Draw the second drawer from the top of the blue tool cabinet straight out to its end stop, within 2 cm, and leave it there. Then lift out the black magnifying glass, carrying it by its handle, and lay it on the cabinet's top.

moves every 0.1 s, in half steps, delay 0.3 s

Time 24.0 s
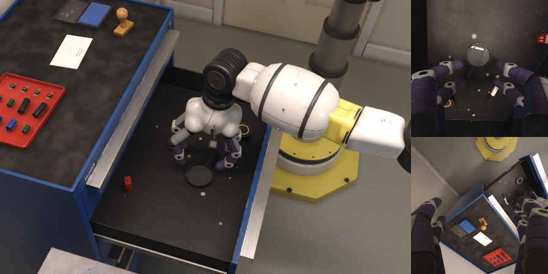C551 R484663547500600500560500420202t529383735i529616735m471616735r471384735e473573664 L513768452488599499401488506085t529557734i529446734m471447734r471554734e628680399

L513510515500520494500t500489480i500511486m500510486r500489485
L511510514500520494500t500490487i500503494m500503494r500491492
L514510514500518494500t500493493i500502498m500502498r500498498
L514508514499516496500i500503499m500503499r500498499
L514508514499518496500t500499504i500504499m500504499r500496499
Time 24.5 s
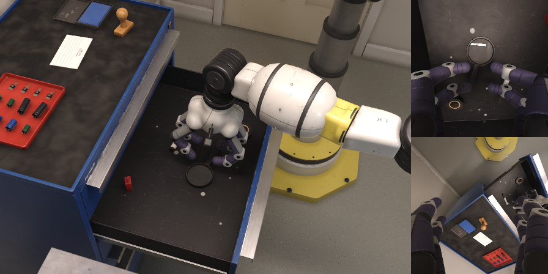C551 R484664547500600500560500420202t529383735i529616735m471616735r471384735e473573664 L517772456492600500403492523045t529537714i529466711m471466711r471534712e627680400

L511508514500516494500t500500504i500514495m500513495r500487495
L510506513500514494500t500499499i500501500m500501500r500499500
L510506513499512496500
L510506510499512496500
L507508507500510497500
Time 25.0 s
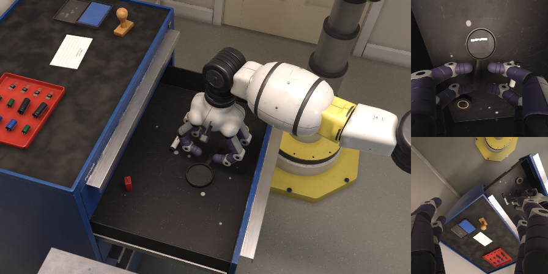C551 R484664547500600500560500420202t529383735i529616735m471616735r471384735e473573664 L520774459496600500408497538032t529532715i529474708m471474708r471525708e626680400

L504510507500508497500
L504512507500506497500
L501510504
hold
L500502500
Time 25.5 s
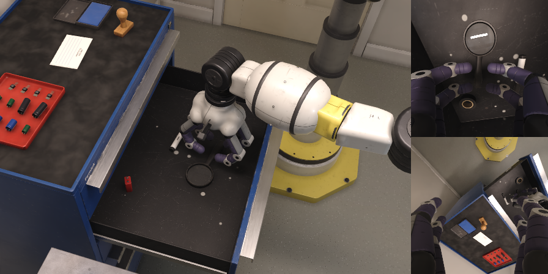C551 R484664547500600500560500420202t529383735i529616735m471616735r471384735e473574664 L523776462499600500412500547036t529531711i529470710m471470710r471530710e624680401

hold
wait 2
L500502500
L501506499
L503508500
L503508500
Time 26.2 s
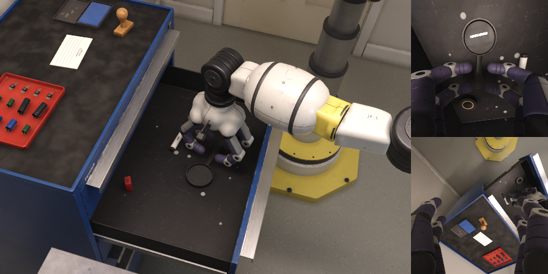C551 R484664547500600500560500420202t529383735i529616735m471616735r471384735e473574664 L523777462500600500412500547036t529531711i529470710m471470710r471530710e623681402

L501508501
L503510500
L501510499
L500510500
L500510500
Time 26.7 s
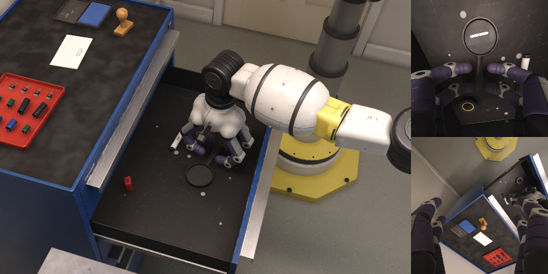C551 R484664547500600500560500420202t529383735i529616735m471616735r471384735e473574664 L523779462500600500412500547036t529531711i529470710m471470710r471530710e624682402

L501512501
L500512500
L500512500
L500512500
L500512500
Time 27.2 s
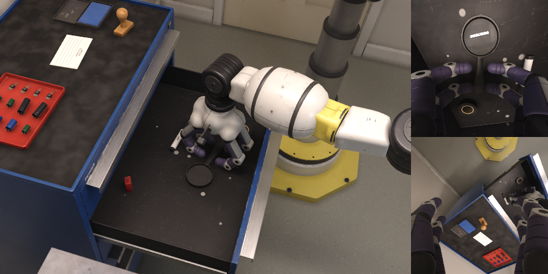C551 R484664547500600500560500420202t529383735i529616735m471616735r471384735e473574664 L523782462500600500412500547036t529531711i529470710m471470710r471530710e624683402

L500512500
L500500500r500501501
Lm500500501
hold
hold
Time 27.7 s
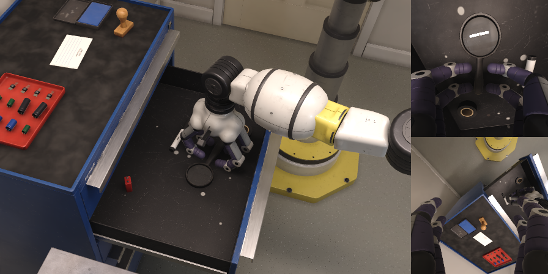C551 R484663547500600500560500420202t529383735i529616735m471616735r471384735e473573664 L523784462500600500412500547035t529531710i529470710m471469710r471530710e624684403

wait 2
Lt500495500i500505500m500505500r500495500
hold
Lt500495500m500505500r500495500
Lt500497500i500505500m500505500r500495500
Lt500497500i500505500m500505500r500495500
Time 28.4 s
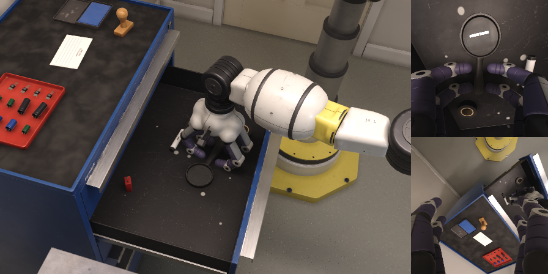C551 R484664547500600500560500420202t529383735i529616735m471616735r471384735e473574664 L523784462500600500412500547035t529530710i529470710m471470710r471530711e624684403

Lm500505500r500495500
Lt500497500i500505500m500499500r500501500
Lt500496500i500505500m500499500r500501500
Lt500496500
Lt500496500i500499500
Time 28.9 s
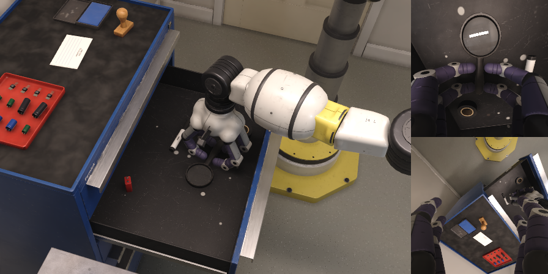C551 R484664547500600500560500420202t529383735i529616735m471616735r471384735e473574664 L523784462500600500412500547020t529524710i529478710m471476711r471523711e624684403

Lt500500499i500503499m500504499r500496499
Lt500494495i500513493m500514493r500486493
Lt500488492i500523487m500523488r500477488
Lt500484490i500525484m500525485r500474485
Lt500485491i500523486m500524486r500475486
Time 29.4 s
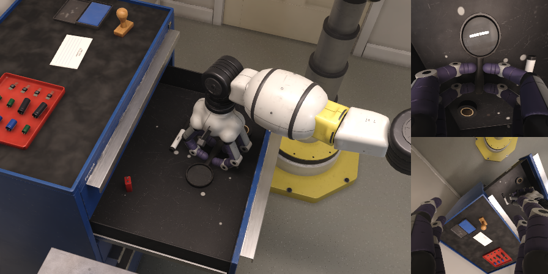C551 R484664547500600500560500420202t529383735i529616735m471616735r471384735e473574664 L523784462500600500412500547014t529520711i529480711m471476711r471524711e624684403

Lm500524487
Lt500486492
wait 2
L500488500
L500476500
L499458499
L497444500
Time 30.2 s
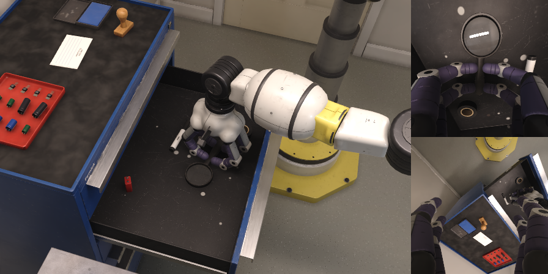C551 R484664547500600500560500420202t529383735i529616735m471616735r471384735e473574664 L523784462500600500412500547010t529519709i529484709m471478709r471522709e624684403

L494428503500498500500
L490414504501496501500
L484406504503496500500
L477398506503494500500
L473394507503492500500
